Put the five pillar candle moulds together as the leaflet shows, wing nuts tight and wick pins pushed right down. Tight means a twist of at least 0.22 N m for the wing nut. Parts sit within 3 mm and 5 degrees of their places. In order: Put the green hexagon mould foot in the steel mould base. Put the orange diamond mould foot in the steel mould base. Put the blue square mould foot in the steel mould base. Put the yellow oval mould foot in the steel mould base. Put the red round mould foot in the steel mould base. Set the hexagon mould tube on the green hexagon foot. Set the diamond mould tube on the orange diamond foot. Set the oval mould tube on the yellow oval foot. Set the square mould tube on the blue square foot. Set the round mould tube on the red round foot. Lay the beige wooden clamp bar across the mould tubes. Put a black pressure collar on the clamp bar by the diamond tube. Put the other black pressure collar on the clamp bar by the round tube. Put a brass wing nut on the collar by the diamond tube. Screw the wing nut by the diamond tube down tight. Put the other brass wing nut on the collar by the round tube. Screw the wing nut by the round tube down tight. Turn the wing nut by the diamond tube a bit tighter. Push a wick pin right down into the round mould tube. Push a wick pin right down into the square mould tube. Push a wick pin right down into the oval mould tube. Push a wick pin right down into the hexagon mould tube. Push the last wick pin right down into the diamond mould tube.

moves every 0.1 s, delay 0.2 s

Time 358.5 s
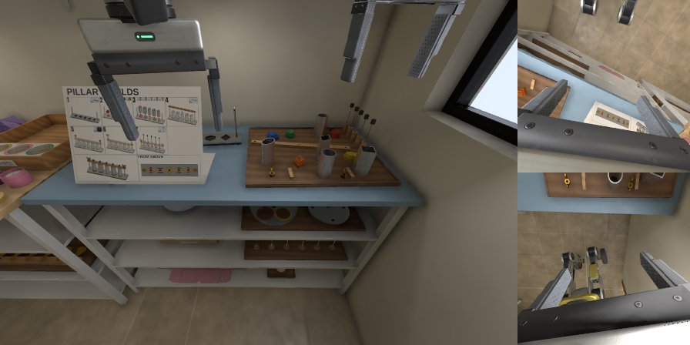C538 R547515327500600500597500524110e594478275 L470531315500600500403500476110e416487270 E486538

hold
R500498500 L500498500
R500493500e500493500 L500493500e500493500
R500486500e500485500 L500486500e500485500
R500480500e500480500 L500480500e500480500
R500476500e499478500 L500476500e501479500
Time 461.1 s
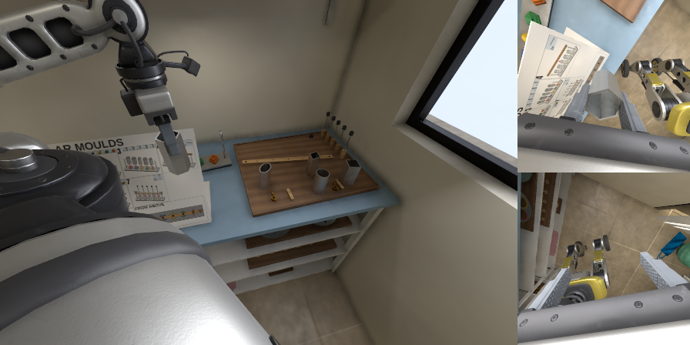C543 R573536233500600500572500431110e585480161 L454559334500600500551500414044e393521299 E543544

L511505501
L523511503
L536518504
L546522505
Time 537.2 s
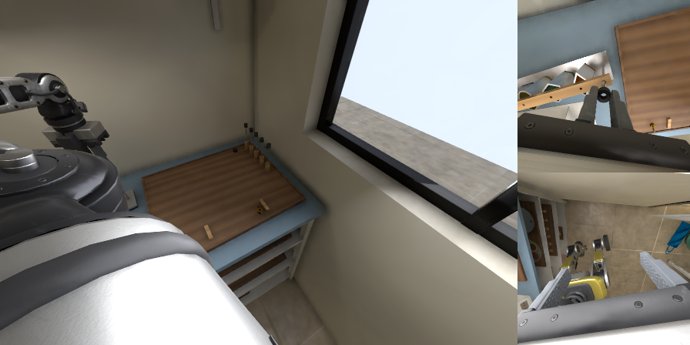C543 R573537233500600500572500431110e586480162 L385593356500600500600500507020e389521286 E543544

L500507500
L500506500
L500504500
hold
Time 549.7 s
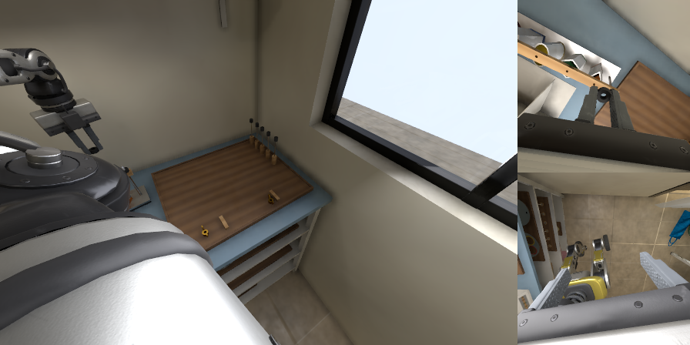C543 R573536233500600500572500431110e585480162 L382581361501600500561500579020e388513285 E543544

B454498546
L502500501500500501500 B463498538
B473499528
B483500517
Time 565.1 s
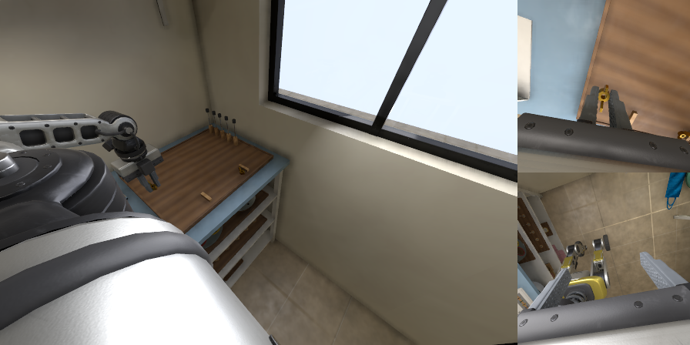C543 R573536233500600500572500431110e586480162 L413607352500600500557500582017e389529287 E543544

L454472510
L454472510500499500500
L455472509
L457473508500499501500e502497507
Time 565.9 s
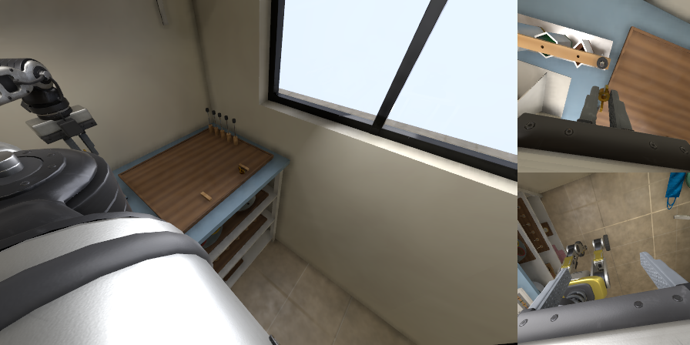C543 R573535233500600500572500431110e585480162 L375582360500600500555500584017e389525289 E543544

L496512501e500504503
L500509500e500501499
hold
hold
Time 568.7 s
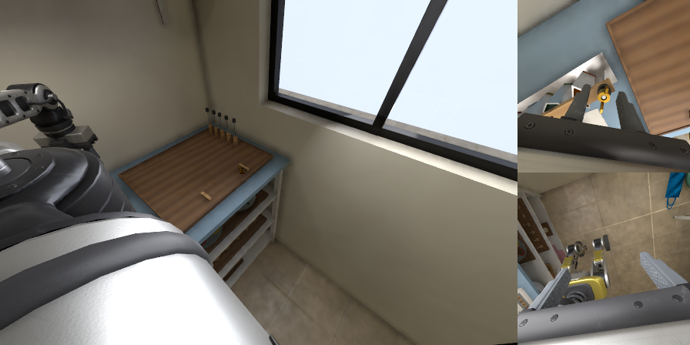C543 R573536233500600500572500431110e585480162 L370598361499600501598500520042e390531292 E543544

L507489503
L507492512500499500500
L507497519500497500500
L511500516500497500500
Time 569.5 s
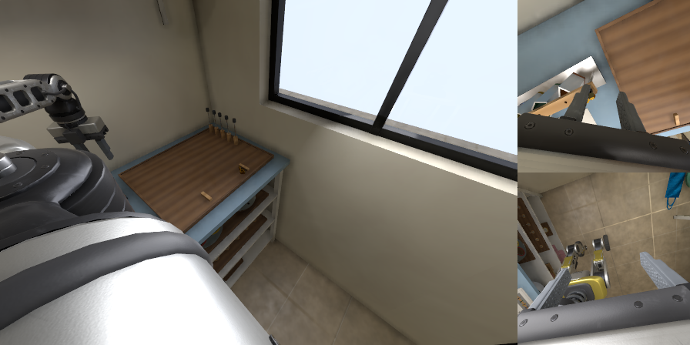C543 R573536233500600500572500431110e586480162 L378595367499600501597501525042e391530296 E543544

L501500476500497499500
L490500481500496500500
L483500491
L480501504499497500500
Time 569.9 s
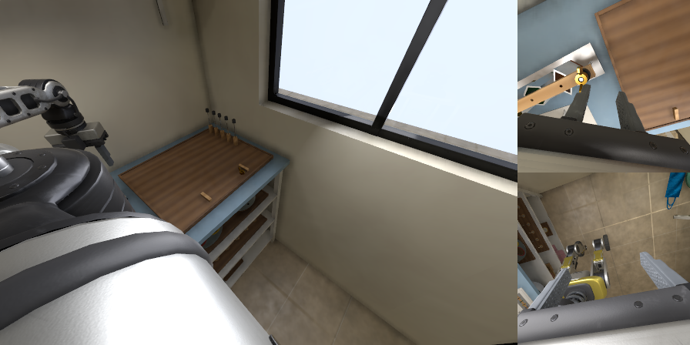C543 R573536233500600500572500431110e586480162 L379595359500600502596500529041e389530287 E543544

L480501513499496500500
L489501521500497501500
L495501524500497502500
L505502521501497501500
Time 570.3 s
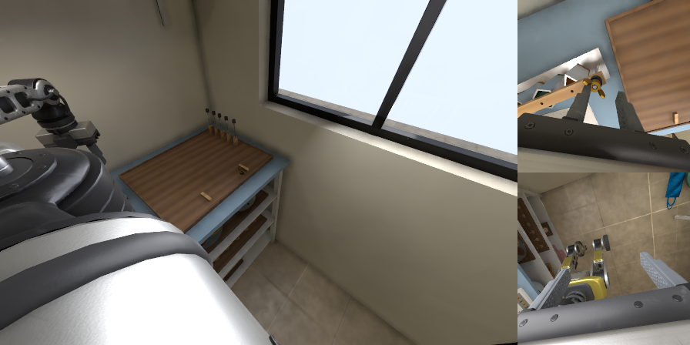C543 R573536233500600500572500431110e585480162 L373595363501600500594499533041e390530294 E543544

L514503516502498500500e502503507
L521503509503500500500e498504495
L523503502504500499500
L517502497
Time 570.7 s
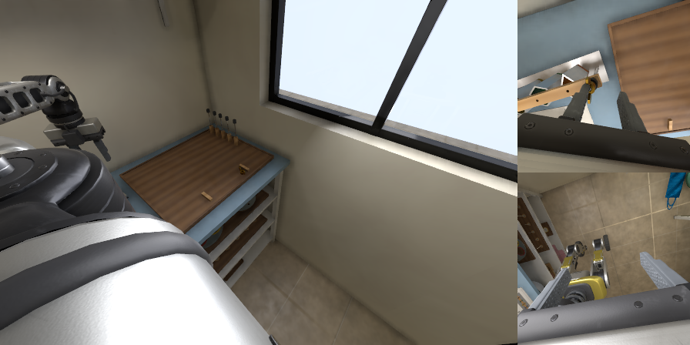C543 R573536233500600500572500431110e586480163 L376595365498600497592503540045e392530297 E543544

L503502483502499499500
L491500482501497500500
L483500489500497500500
L480501502500498500500
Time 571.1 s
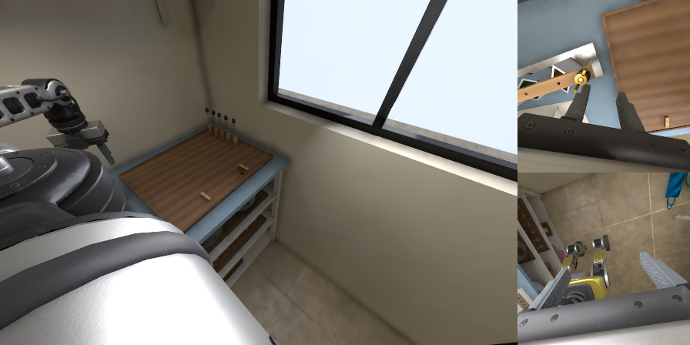C543 R573536233500600500572500431110e586480162 L379595360499600501591500541041e389529289 E543544

L479501511500497500500
L486500520500497500500
L497500526500498500500
L508500521500498501500
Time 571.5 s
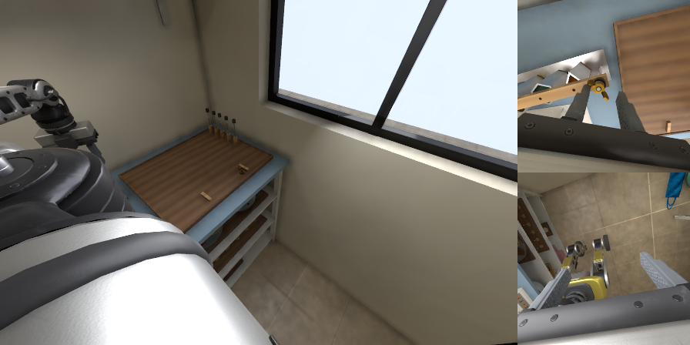C543 R573536233500600500572500431110e586480162 L372595364500600501589500545042e391530295 E543544

L516500512501498501500e501502506
L520500500501497500500e497502493
L520500490e494500484
L513500482500497500500
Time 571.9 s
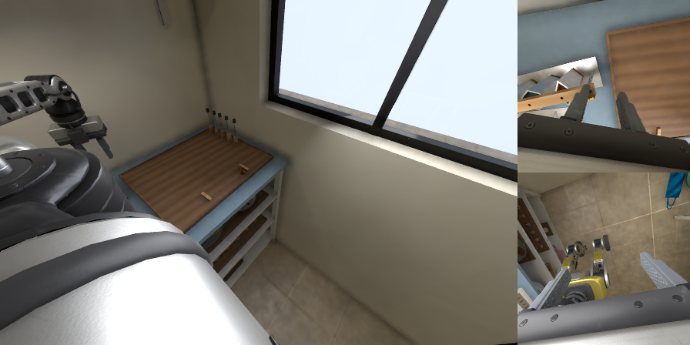C543 R573536233500600500572500431110e586480162 L377596368499600501587500549042e392531298 E543544

L507500478
L495500480499497500500
L485500489500496500500
L479501500499496500500
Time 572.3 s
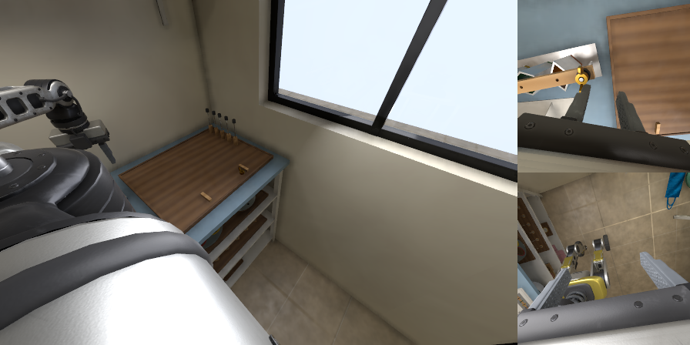C543 R573536233500600500572500431110e585480162 L379596361499600501586500551041e389530290 E543544

L478501508499497500500
L485500518500497500500
L489501522500497501500
L499502521501497501500
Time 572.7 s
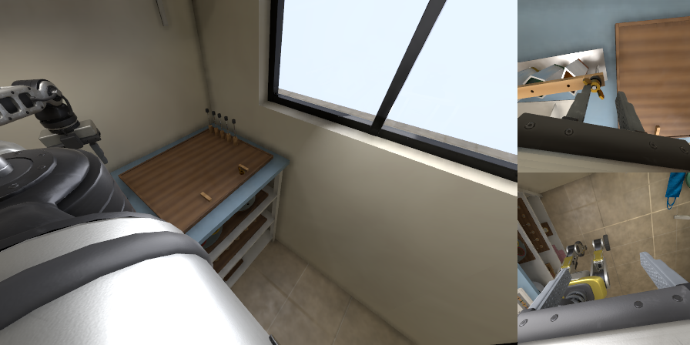C543 R573536233500600500572500431110e585480162 L372595364501600500583499556041e390530295 E543544

L510503517501498501500e503503510
L519503510502499501500e499503498
L523503504504500500500
L520502499505500499500
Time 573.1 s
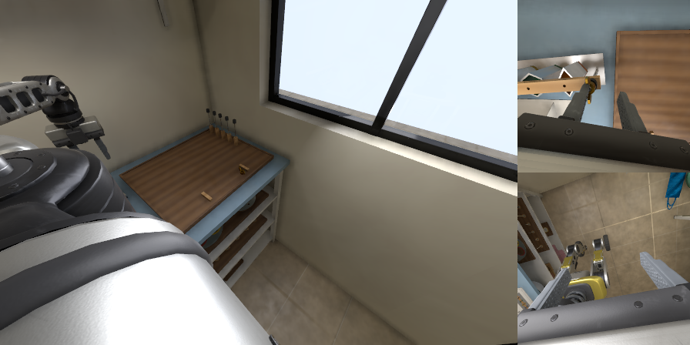C543 R573536233500600500572500431110e586480162 L375595366498600496579503561046e392530299 E543544

L515502491503500498500
L503502486502499498507
L492502490501497497500
L482501499500497499500
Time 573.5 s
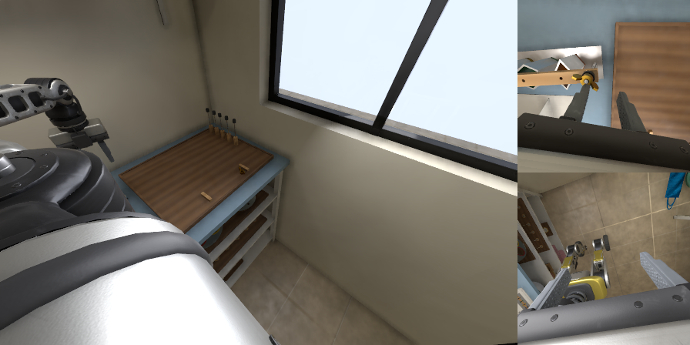C543 R573536233500600500572500431110e585480162 L378596362498600501579501562042e390529291 E543544

L479500509500497500500
L485500517500497500500
R500500501 L491499519500498500500
L496495502e500502501
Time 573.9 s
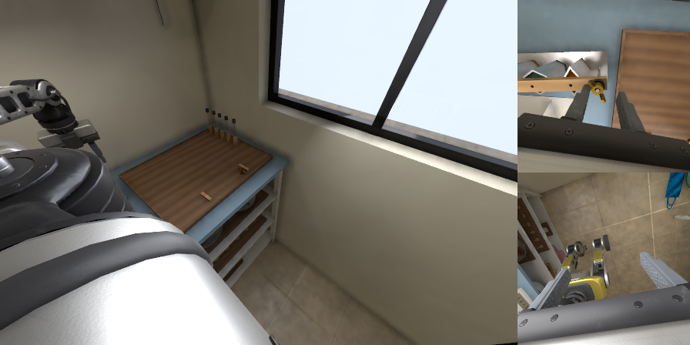C543 R573536233500600500572500431110e586480162 L371596364500600500575500566042e391530296 E543544

R500500500 L499490483e493500478
L500491482
hold
hold
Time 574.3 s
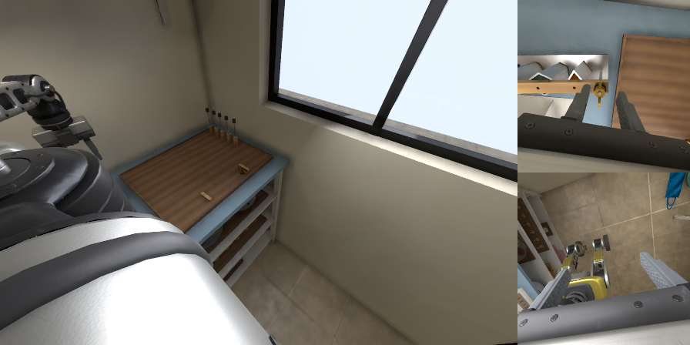C543 R573536233500600500572500431110e586480162 L370593361499600501575500566042e390530292 E543544

hold
hold
hold
hold
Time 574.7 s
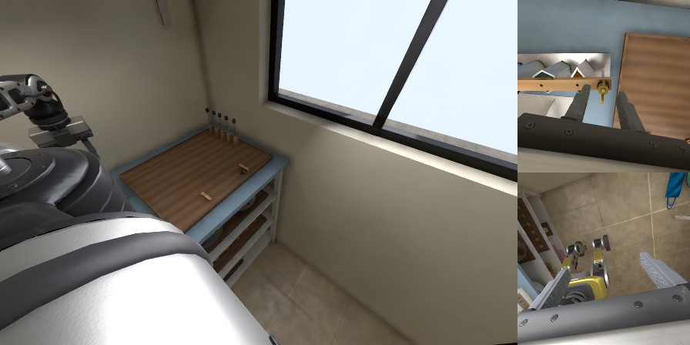C543 R573536233500600500572500431110e586480162 L370593361500600501575500566042e390530292 E543544

L500501499
hold
hold
hold
L504500502
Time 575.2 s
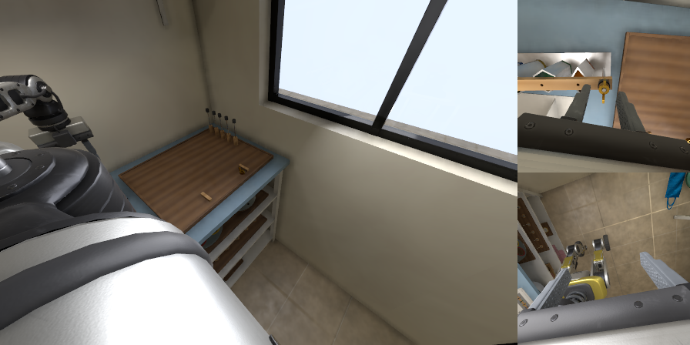C543 R573536233500600500572500431110e586480162 L370593361500600501575500566042e390530292 E543544

L507501503
L506504503
L502507503
L496506510
L493503518
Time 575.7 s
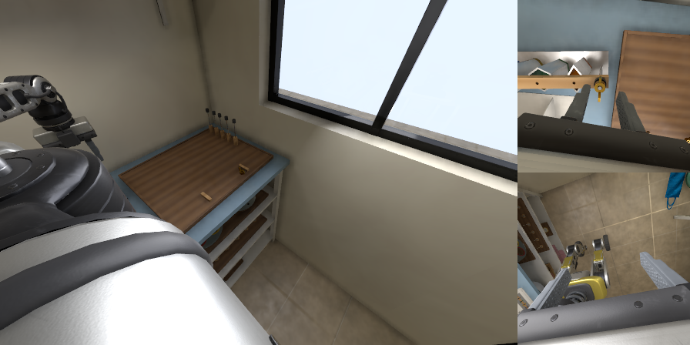C543 R573536233500600500572500431110e586480162 L372594362499600500575500566042e390530293 E543544

L499501520
L508500517
L517500508500500500500
L523500499
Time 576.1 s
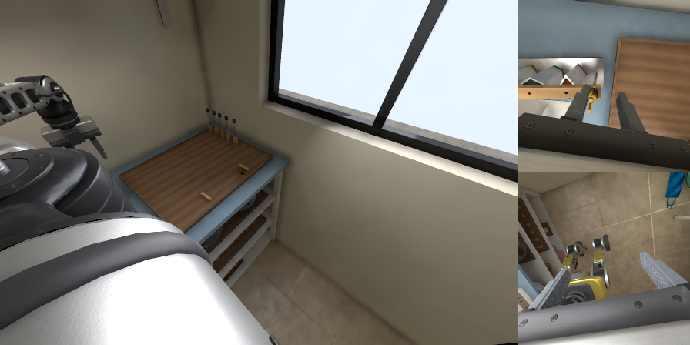C543 R573536233500600500572500431110e586480162 L371596368499600500575500566043e393531301 E543544

L521499487
L514499479e490501475
L502500478
L490501483
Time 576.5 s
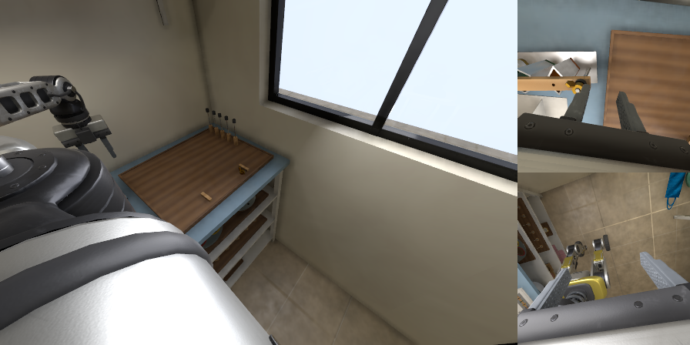C543 R573536233500600500572500431110e586480162 L379596366499600500575500566042e391530294 E543544

L481501493
L477501501
L480501512
L485500520
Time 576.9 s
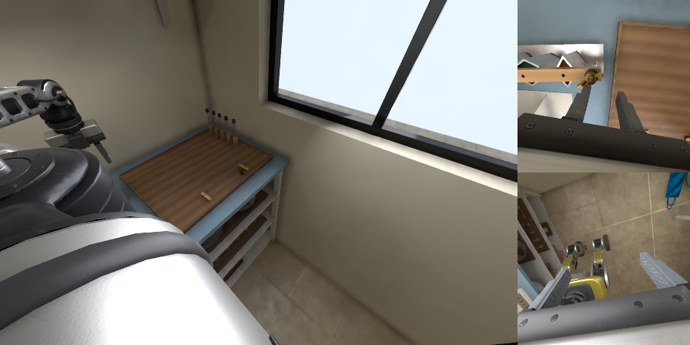C543 R573536233500600500572500431110e585480162 L374596362500600500575500566041e390531292 E543544

L493502521
L503502519
L505497515
L505492514
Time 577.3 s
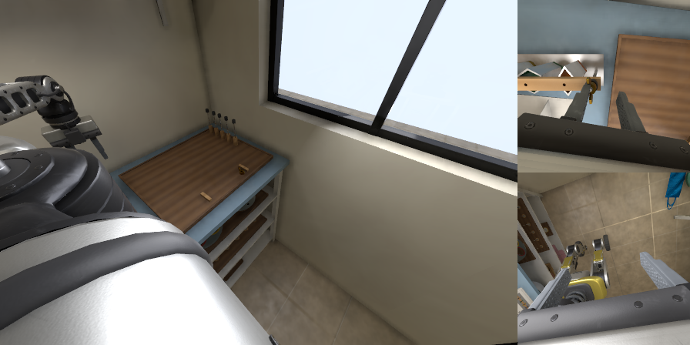C543 R573536233500600500572500431110e585480162 L371595368500600498574501567044e393531302 E543544

L504491512
L499495504
L493498483e491503479
L490498468e487502466
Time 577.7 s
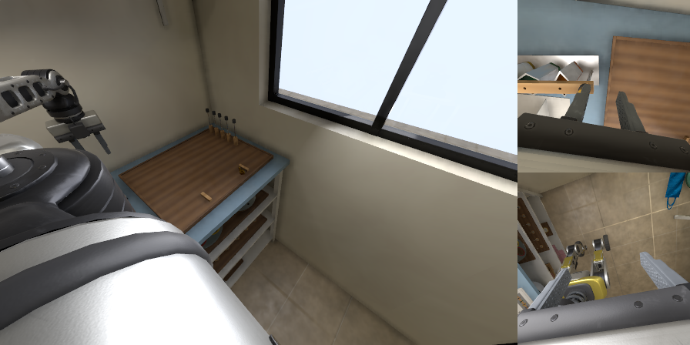C543 R573536233500600500572500431110e586480162 L373592370500600499575501567042e393530301 E543544

L493499475e492499474
hold
hold
L500500501
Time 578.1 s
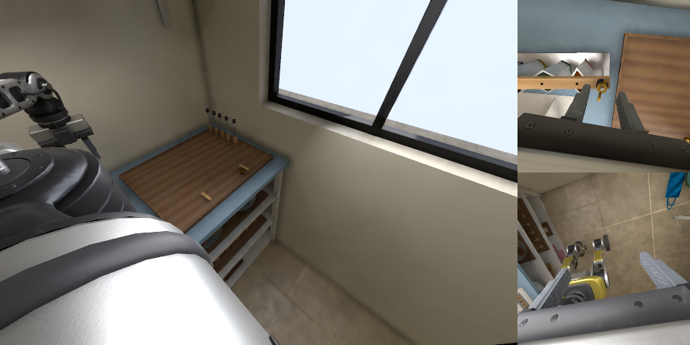C543 R573536233500600500572500431110e586480162 L370592361499600500575500566042e390530292 E543544

L500499500500500500518
L505494501500501500500
L512490503500503500500
L525492506500507500500
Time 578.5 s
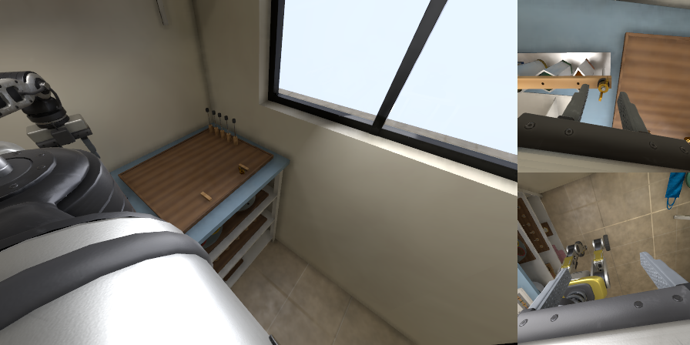C543 R573536233500600500572500431110e586480162 L370591361500600500575500566060e390530292 E543544

L538497510500511500500
L546500512500515500500
L549500512500517500500e502503510
L548500512500518500500
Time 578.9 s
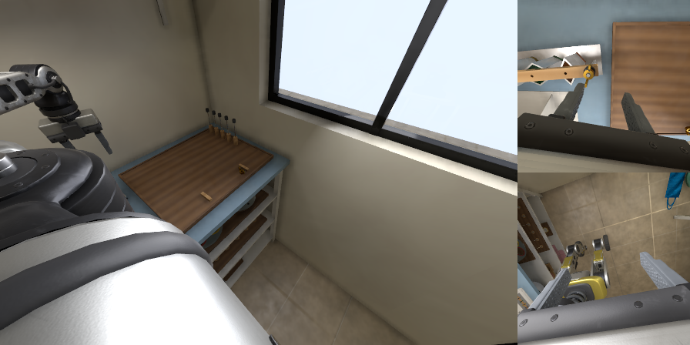C543 R573536233500600500572500431110e586480162 L383589364499600500583500556060e390528293 E543544

L546501512500518499500
L544502511499518499500
L543502511500518500500
L542504510500518500500e508503518
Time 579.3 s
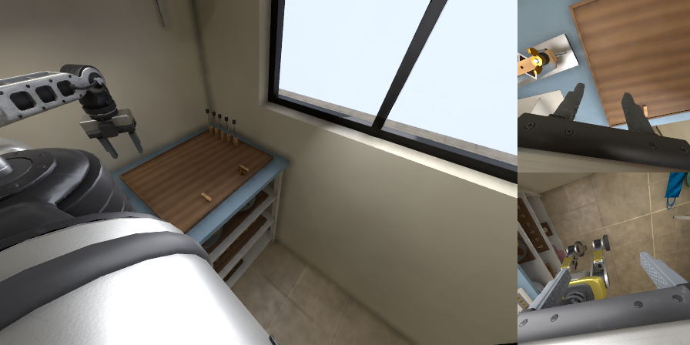C543 R573537233500600500572500431110e586480162 L404590369500600500595500531060e393530299 E543544

L541506510500518499500e509505519
L540507510500518499500
L540508510500518500500
L540509510500518500500
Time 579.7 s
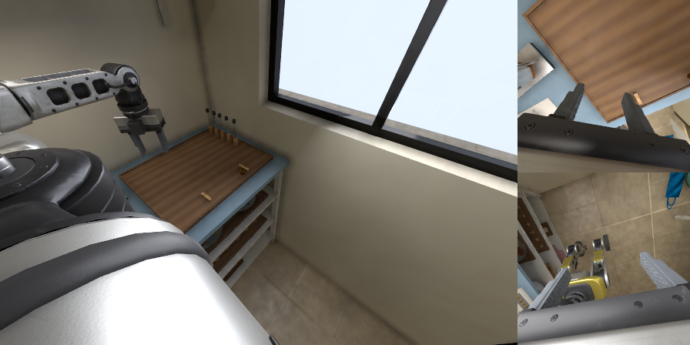C543 R573536233500600500572500431110e586480162 L422591374500600500600500504060e397530308 E543544

L539510510500517500500
L538512510500517500500
L539513510500518500500
L540514510500518500500
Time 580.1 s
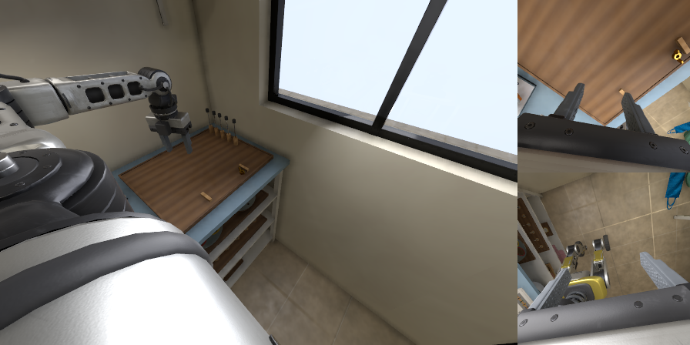C543 R573536233500600500572500431110e586480162 L440595378500600500597500477060e404530318 E543544

L540516510500518500500
L541517510500518499500
L543518510500518499500
L544519511500517500500
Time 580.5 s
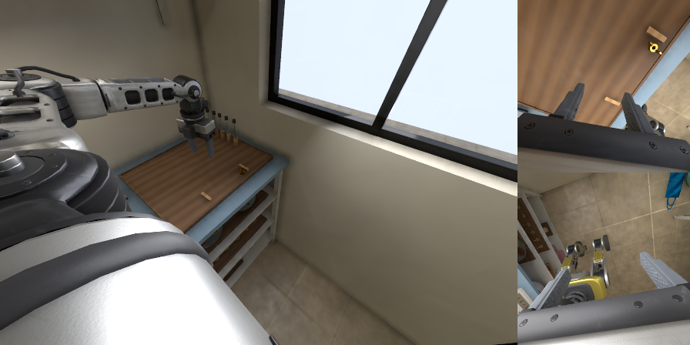C543 R573536233500600500572500431110e586480162 L457602382499600500587500452060e415533329 E543544

L544519511500517500500
L539519510500514500500e535506519
L531518508501511500500
L519516505501507499500
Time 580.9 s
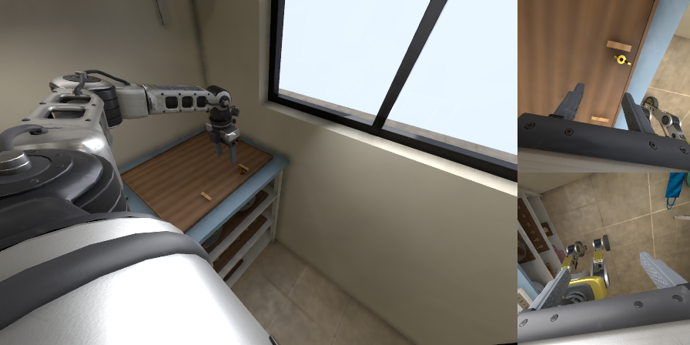C543 R573536233500600500572500431110e586480162 L476611386500600499572500431060e430536338 E543544

L506516501
L501509501
hold
L500500500
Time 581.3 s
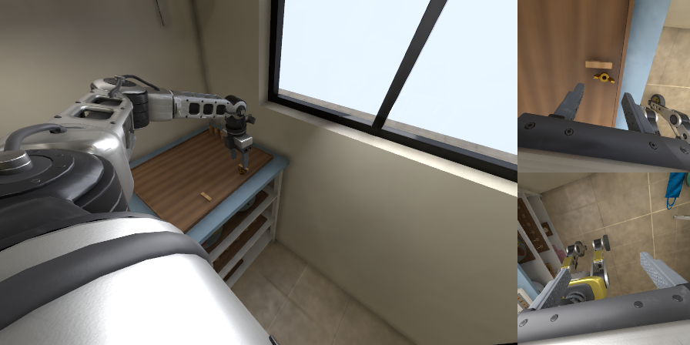C543 R573536233500600500572500431110e586480162 L483618388500600499566500425060e435539340 E543544

hold
L500501500
L500508500500502500500
L500516500500504500500
L500520500501504500500
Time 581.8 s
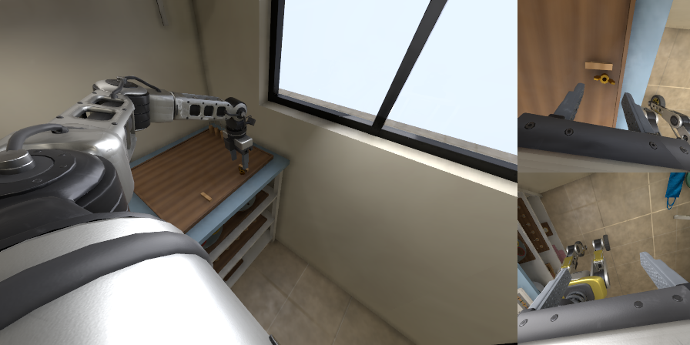C543 R573536233500600500572500431110e586480162 L483618388500600500566500425060e436539340 E543544

L501521500
L501517500500501500500
L500511500
L500505500
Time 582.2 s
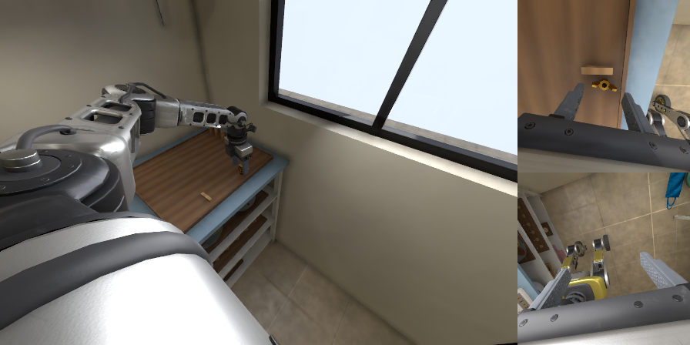C543 R573536233500600500572500431110e586480162 L483627388500600500562500422060e438542341 E543544

hold
hold
L500500500500500500470
hold
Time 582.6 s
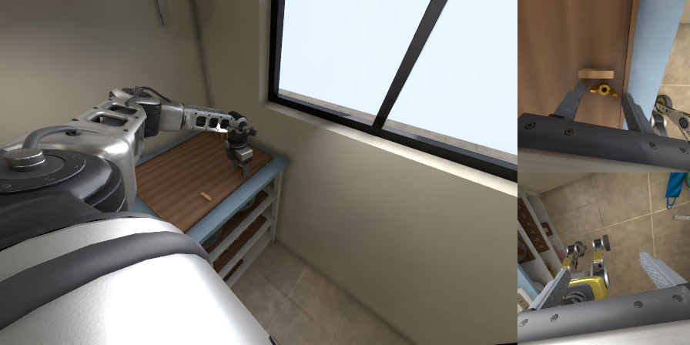C543 R573536233500600500572500431110e586480162 L483629388500600500562500422060e439543341 E543544

hold
hold
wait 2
L498489500500499500500
L493476499500497500500
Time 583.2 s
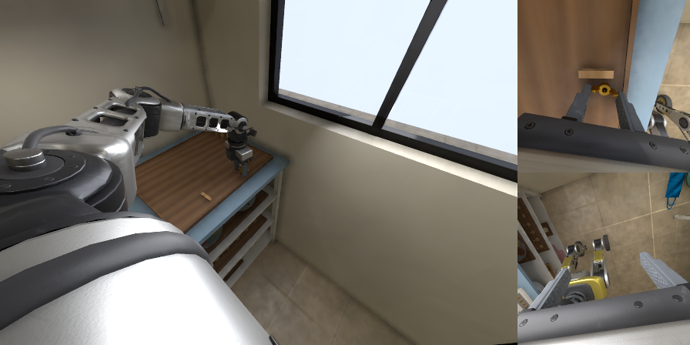C543 R573536233500600500572500431110e586480162 L483629388500600500562500422041e439543341 E543544

L483465496500494500500
L474460493500490500500
L470457492500487500500
L469457492499486500500
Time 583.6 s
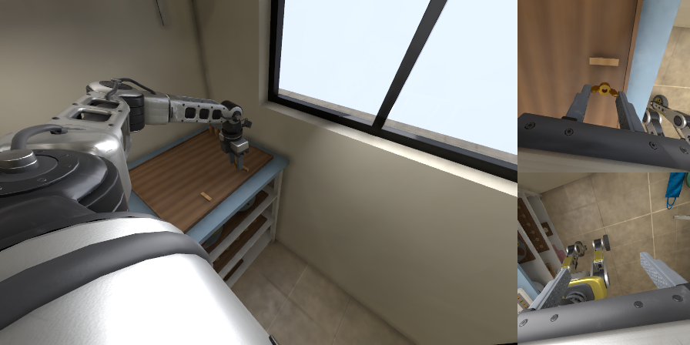C543 R573536233500600500572500431110e586480162 L476615387500600501569500428041e429537337 E543544

L469457492499486501500
L470457492499487501500
L472460492500488500500
L475465493500490500500
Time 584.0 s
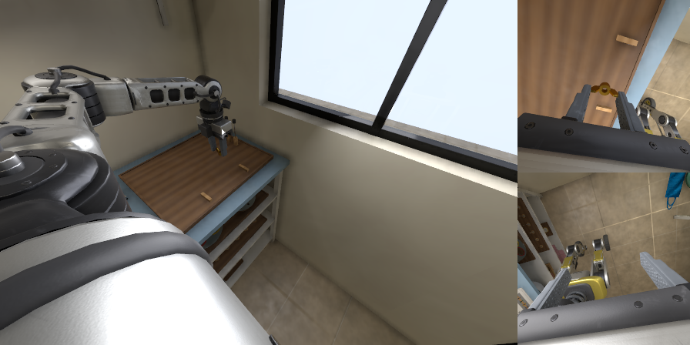C543 R573536233500600500572500431110e586480162 L463596383500600500582501443041e416532330 E543544

L481474495499494500500
L488483497499497500500
L494492499
hold
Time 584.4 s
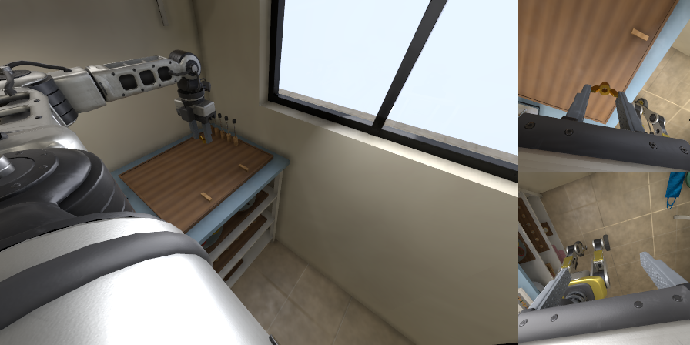C543 R573536233500600500572500431110e586480162 L455584381500600500588500452041e410531324 E543544

hold
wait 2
B500500501
B500500508
B500500521
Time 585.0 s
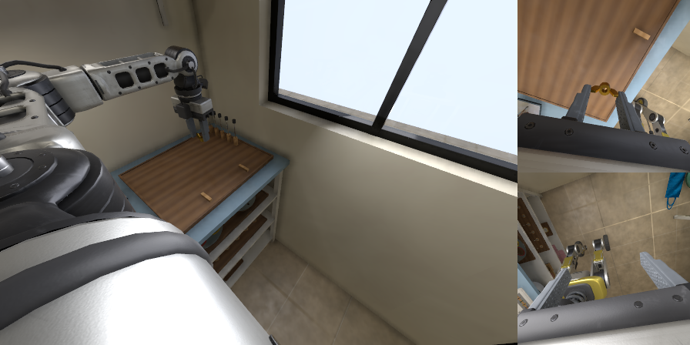C543 R573536233500600500572500431110e586480162 L454584381500600500588500452041e410531324 E543544

L499500500 B500500536
L498500500500499500500 B500500550
B500500560
R500500501 B500500567
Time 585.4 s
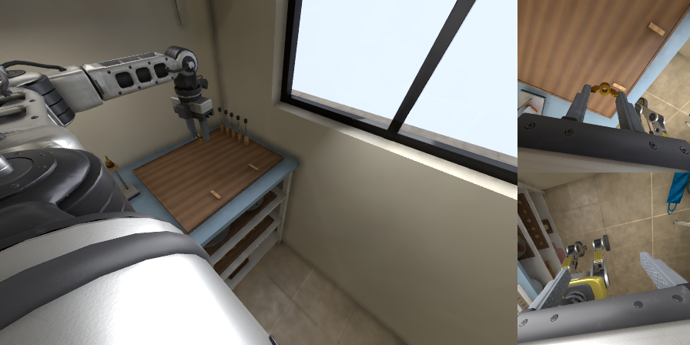C543 R573536233500600500572500431110e586480162 L454584381500600500588500453041e409531324 E543544

B500500570
L499500500 B500500571
B500500568
B500500561
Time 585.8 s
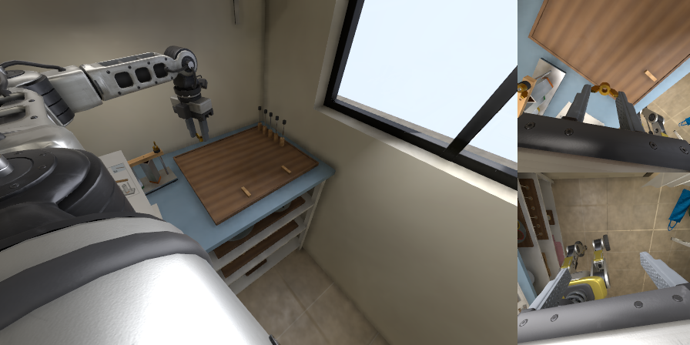C543 R573536233500600500572500431110e586480162 L454584381500600500588500453041e409531324 E543544

B500500551
L501499500 B500500539
R500500499 L502499500 B500500524
B500500510
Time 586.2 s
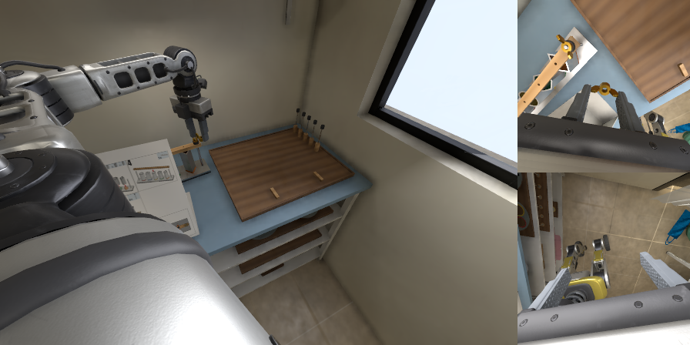C543 R573536233500600500572500431110e586480162 L453584381500600500588500453041e409531324 E543544

L502500500
hold
hold
hold
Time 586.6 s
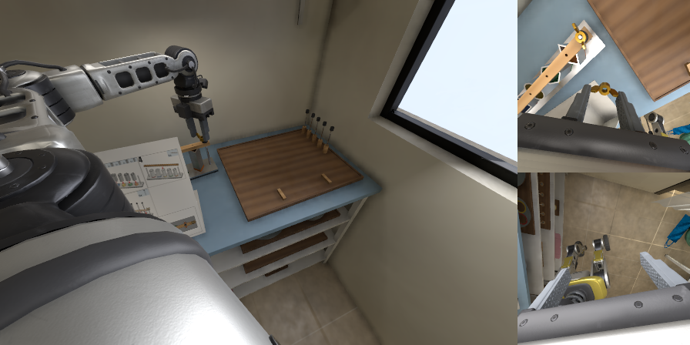C543 R573536233500600500572500431110e586480162 L454584381500600500588500453041e410531324 E543544

L489499497
L476498494500498500500
L463498490500496500500
L455497488500495500500
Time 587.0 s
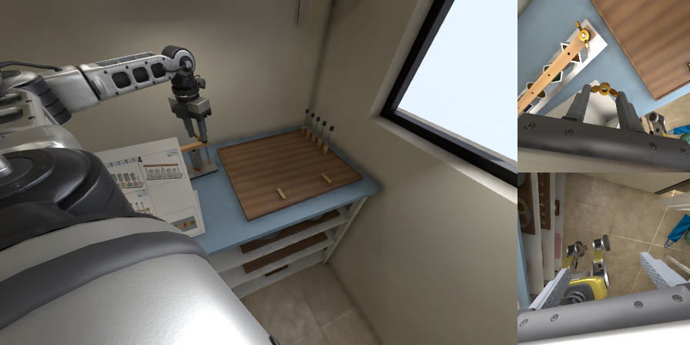C543 R573536233500600500572500431110e586480162 L449583380500600500589500454041e407530321 E543544

L450497487500494500500
L449497487500494500500
L449497487500493500500e484500474
L449496487499492500500e487501475
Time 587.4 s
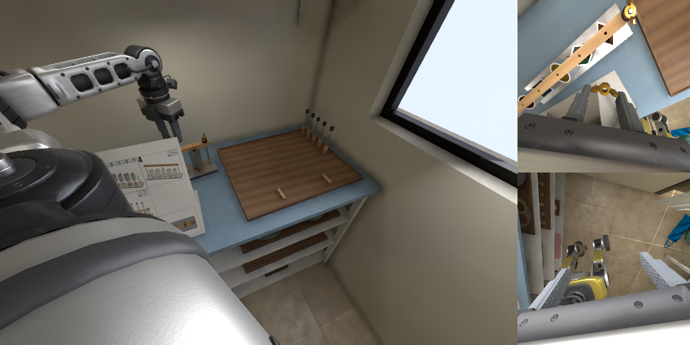C543 R573536233500600500572500431110e586480162 L428582375500600500592500462041e398529309 E543544

L449497487499492500500e489500477
L450497487500492501500e490501477
L450497487500492501500
L449497487500493500500
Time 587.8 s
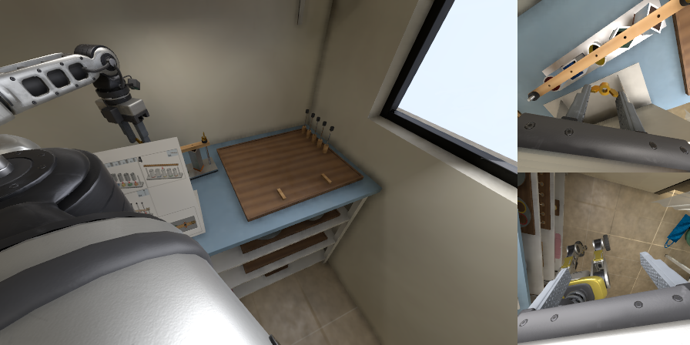C543 R573537233500600500572500431110e586480162 L406581369500600500596500473041e392530298 E543544

L449497487500493500500
L450496488500493501500
L451496488500494501500e498501494
L454498488500494500500
